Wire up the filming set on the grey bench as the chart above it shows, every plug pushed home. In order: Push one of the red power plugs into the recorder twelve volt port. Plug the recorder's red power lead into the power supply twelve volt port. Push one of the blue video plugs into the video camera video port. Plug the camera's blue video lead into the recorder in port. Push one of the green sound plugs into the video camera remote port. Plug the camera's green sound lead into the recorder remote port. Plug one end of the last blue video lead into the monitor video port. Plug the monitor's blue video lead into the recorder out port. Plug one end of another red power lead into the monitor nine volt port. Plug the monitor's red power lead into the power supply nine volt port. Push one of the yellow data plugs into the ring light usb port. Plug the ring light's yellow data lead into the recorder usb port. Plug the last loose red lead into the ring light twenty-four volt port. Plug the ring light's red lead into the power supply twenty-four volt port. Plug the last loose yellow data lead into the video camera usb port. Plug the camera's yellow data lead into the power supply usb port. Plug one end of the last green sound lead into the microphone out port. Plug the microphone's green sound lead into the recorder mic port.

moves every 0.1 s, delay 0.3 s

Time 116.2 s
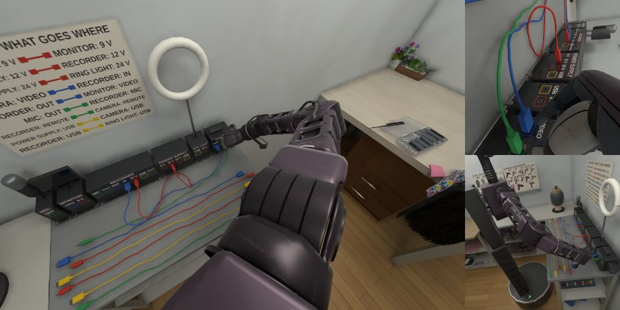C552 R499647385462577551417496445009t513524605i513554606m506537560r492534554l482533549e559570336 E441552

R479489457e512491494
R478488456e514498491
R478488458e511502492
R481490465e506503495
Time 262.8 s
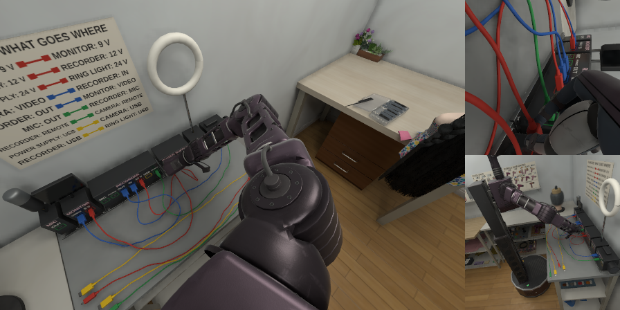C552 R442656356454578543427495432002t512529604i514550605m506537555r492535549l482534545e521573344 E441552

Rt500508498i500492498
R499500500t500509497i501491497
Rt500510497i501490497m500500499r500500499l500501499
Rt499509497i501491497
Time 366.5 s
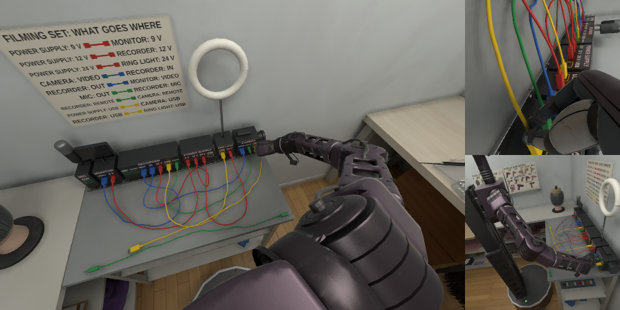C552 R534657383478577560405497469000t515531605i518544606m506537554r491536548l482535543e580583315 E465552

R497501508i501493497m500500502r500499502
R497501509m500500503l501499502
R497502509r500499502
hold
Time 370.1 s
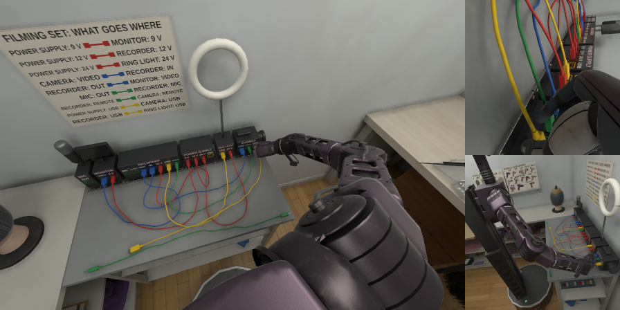C552 R534658383478576561405497469011t513522605i513557606m505536563r492534555l482533550e580584315 E465552

R498499504
hold
hold
Rt500505500i500495500
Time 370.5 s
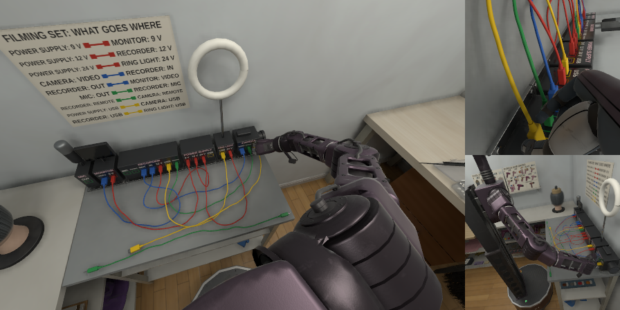C552 R533658386478577560405497469011t513522605i513557606m505536563r492534555l482533550e578585316 E465552

hold
Rt500505500i500494500
Rt500499500i501494500
Rt501512496i502488496m500500499r500500499
Rt502524490i504478489m500500497r500500498l501500498
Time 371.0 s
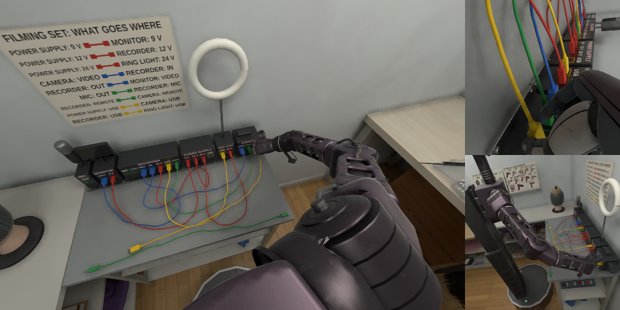C552 R533658386478577560405497469008t513524605i513554606m505536563r492534555l482533550e577585316 E465552

Rt504534483i506471483r500500497
Rt504532484m500500497
Rm500500497r500500498l501500498
R499498499t504531485r500500498
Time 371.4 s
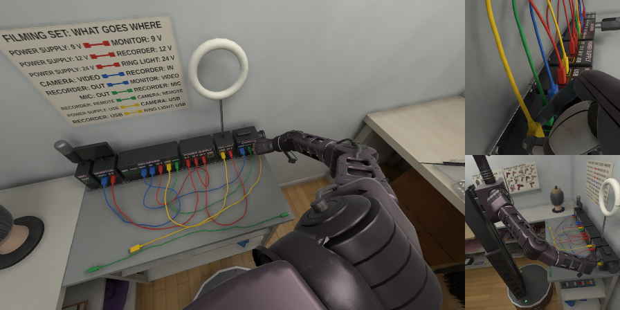C552 R533658386478576561405497469005t513526605i513550606m505536562r492534555l482533550e577585316 E465552

Rm500500497r500500498l500500498
R499497501
Rm500500497r500500498l500500498
R499498502
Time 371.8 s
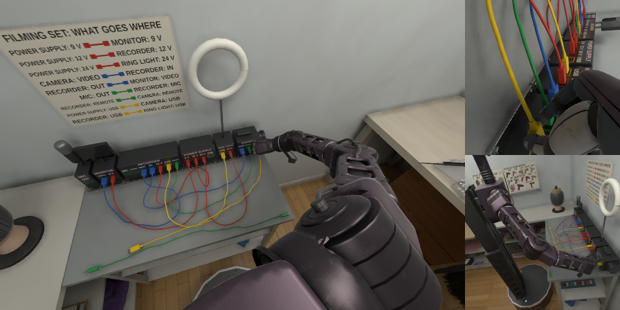C552 R533658386478577561405497469004t513527604i513550605m505537558r492534552l483533547e577585316 E465552

R499499503
R499499503m500501498r499501498l500501499
R499499504
R499499505
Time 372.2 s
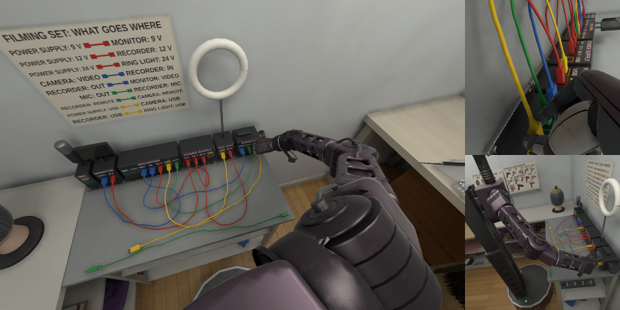C552 R533657387478577560405497469004t514527604i513550605m505537555r492533550l482533545e577585317 E465552

R498499505
R498499505
hold
hold
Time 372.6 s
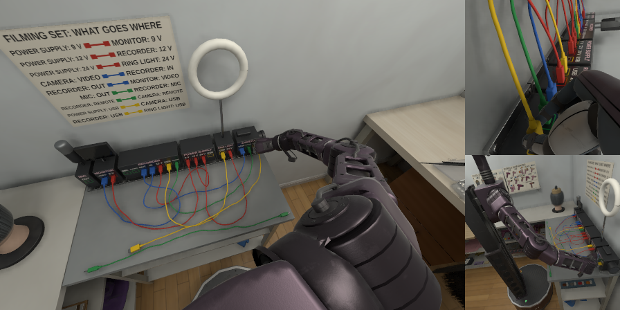C552 R533657387478577560405497469004t515527604i513550605m505538553r491534548l482534544e576585318 E465552

hold
R499499505t502534482i507468481r500501499l500501499
Rt502535481i507467480
R498499506r500501499
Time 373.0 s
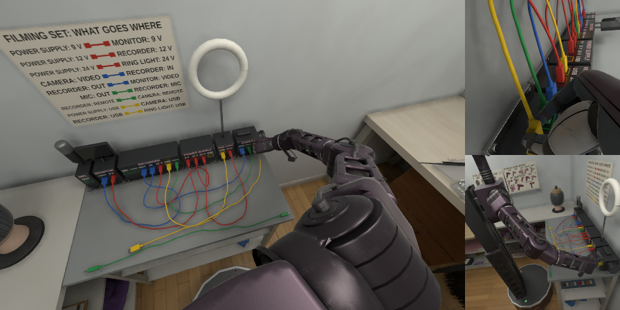C552 R533657388478577560405497469004t515527604i513550605m505538553r491534548l482534544e576585318 E465552

Rr500501500
R498499506
R497500507
hold
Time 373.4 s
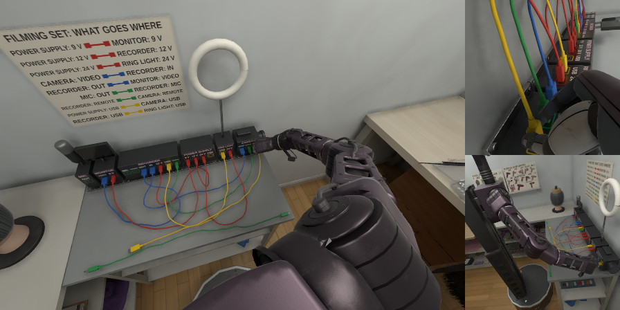C552 R533657388478577560405497469004t515527604i514550605m505538553r491535547l482535543e575585318 E465552

R497499507
hold
Rt500534481i507467479
hold
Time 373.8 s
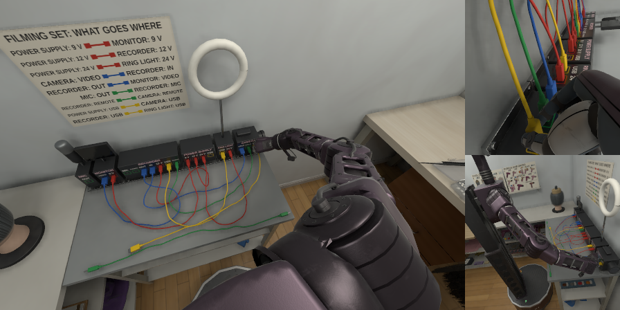C552 R533657389478577560405497469004t516528604i514550605m505538553r492536547l482535543e574586319 E465552

hold
R497500507
R497500508t499534482i507466479
hold
R496500509
hold
Rt498534481
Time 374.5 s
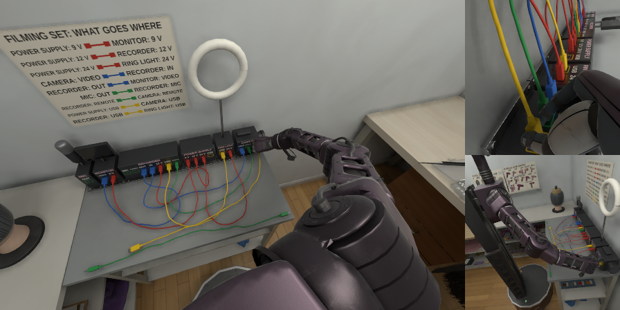C552 R533657389478577560405497469004t517528604i514550605m505538553r492536547l482535543e573586319 E465552

hold
hold
R499499502
R500500498t497527488i505473486
Rt499510497i502490497
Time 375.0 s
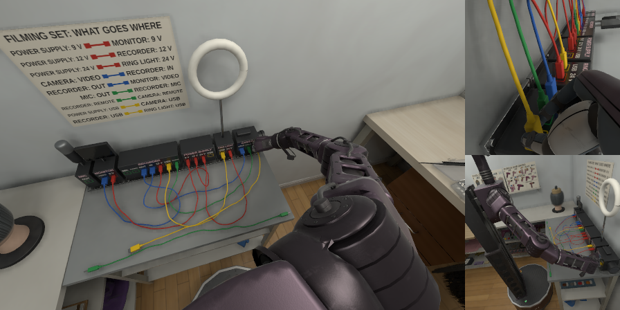C552 R532657390478577560405497469004t516528604i514550605m505538553r492536547l482535543e572586320 E465552

R499499499t501499500i500501500
Rt502497500i500503500
Rt501496500i500504500
hold
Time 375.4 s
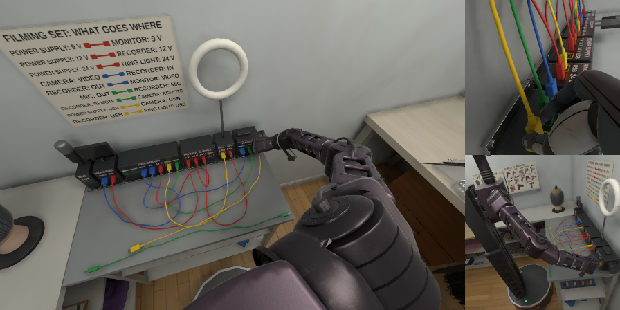C552 R533657388478577560405497469004t515527604i513551605m505538553r492536547l482535543e575586318 E465552

Rt500497500i500502500
Rt498498500i499501500m500499504r500499504l500499501
Rm500499506r500499503l500498504
R500494497t498500500r500500503
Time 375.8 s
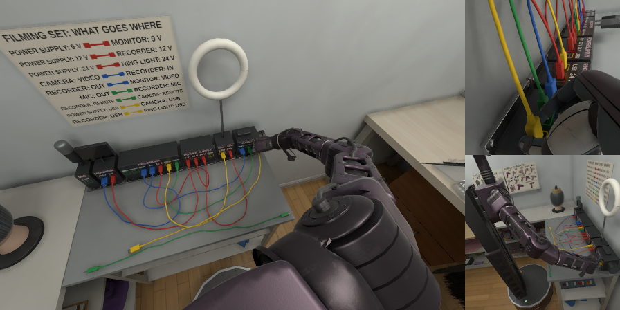C552 R533657388478576561405497469010t516524604i514554605m505538553r492536547l482535543e575585318 E465552

R501488493t498500500m500500504r500500503
R504480486m500499503
R503476478t499498500i500502500m500500502l501500501
R493476470500500500500m500500502r500500502l501500501
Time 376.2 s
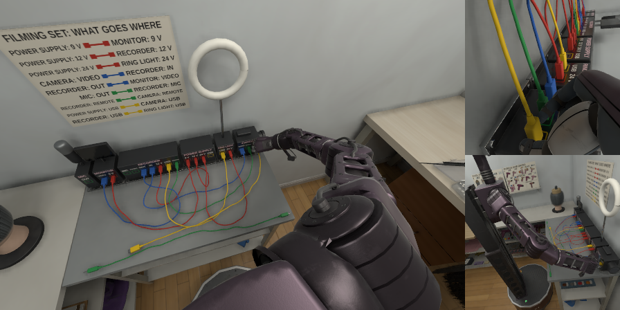C552 R533657388478577561405497469012t515522604i513556606m505536558r492535550l482533546e576585317 E465552

R481479464t499499500i500502500l500500501
R472483461l500500501
R467487461m500501501r500500501l500500501
R465488461l500500501
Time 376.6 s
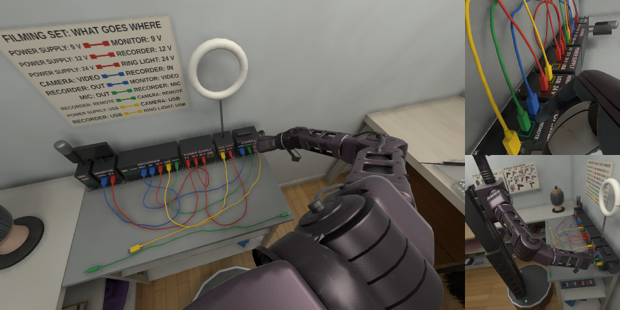C552 R533648380479576561405498470014t513520604i513558606m505536561r492535553l482533547e587575314 E465552

R465488463r500499501l500500501
R471489469l500500502
R477491477
R487496487
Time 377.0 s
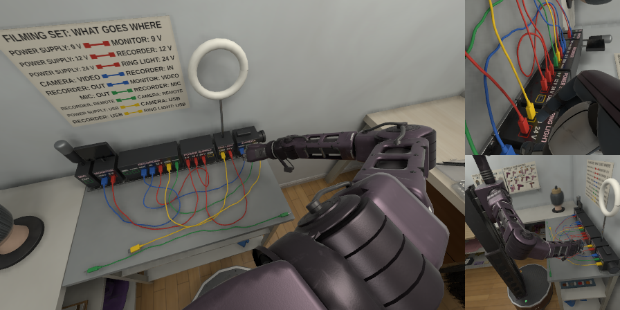C552 R521642363479577561405498470015t513520604i513559606m505537562r492535555l482533548e592566313 E465552

R494499495
R498500498
hold
hold
